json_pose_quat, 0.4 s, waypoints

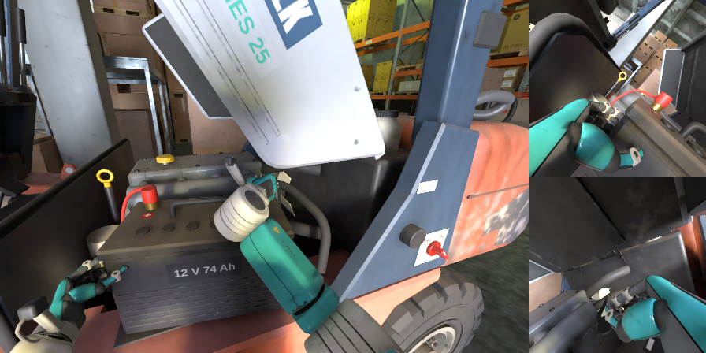R 571 -153 234, 98 8 -19, 11 -99 11, 2, tips 12 27 77, 11 33 82, -1 45 83, -8 70 80, -19 68 68. L 494 105 148, 66 -75 9, -75 -66 1, 36, tips 11 -6 82, 14 -51 83, 3 -53 83, -8 -52 80, -18 -46 72. Head -20 20. Camera 161 -26 394, 88 -32 -34, -34 -94 1
{"right": {"position": [0.571, -0.153, 0.234], "rotation": [0.010, 0.766, 0.078, 0.638], "gripper": 0.002, "thumb": [0.012, 0.027, 0.077], "index": [0.011, 0.033, 0.082], "middle": [-0.001, 0.045, 0.083], "ring": [-0.008, 0.070, 0.080], "little": [-0.019, 0.068, 0.068]}, "left": {"position": [0.494, 0.105, 0.148], "rotation": [0.308, 0.616, -0.276, 0.671], "gripper": 0.036, "thumb": [0.011, -0.006, 0.082], "index": [0.014, -0.051, 0.083], "middle": [0.003, -0.053, 0.083], "ring": [-0.008, -0.052, 0.080], "little": [-0.018, -0.046, 0.072]}, "head": [-0.350, 0.348]}

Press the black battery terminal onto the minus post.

{"right": {"position": [0.571, -0.153, 0.232], "gripper": 0.000, "thumb": [0.013, 0.029, 0.076], "index": [0.012, 0.030, 0.082], "middle": [0.000, 0.045, 0.083], "ring": [-0.008, 0.071, 0.080], "little": [-0.018, 0.069, 0.067]}, "left": {"position": [0.498, 0.099, 0.147], "rotation": [0.307, 0.618, -0.273, 0.671], "gripper": 0.021, "thumb": [0.009, -0.022, 0.080], "index": [0.015, -0.044, 0.082], "middle": [0.003, -0.048, 0.082]}, "head": [-0.351, 0.350]}
